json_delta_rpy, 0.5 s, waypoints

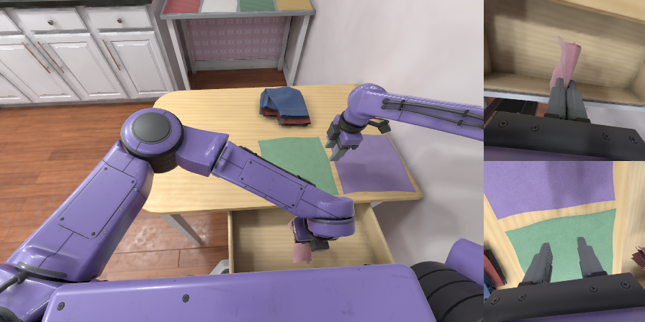R 476 -321 895, -1 1 -100, -100 1 1, 41. L 219 -185 864, 0 -7 -100, 0 -100 7, 6. Base. Head -3 58. Camera 119 -4 1432, 53 -3 -85, -5 -100 0

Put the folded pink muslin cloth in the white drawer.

{"right": {"position": {"x": 0.1, "y": 0.3, "z": 0.0}}, "left": {"position": {"x": -6.1, "y": -10.5, "z": -57.1}, "rotation": {"roll": -2.2, "pitch": -0.2, "yaw": 0.0}, "grip": 0.03}}
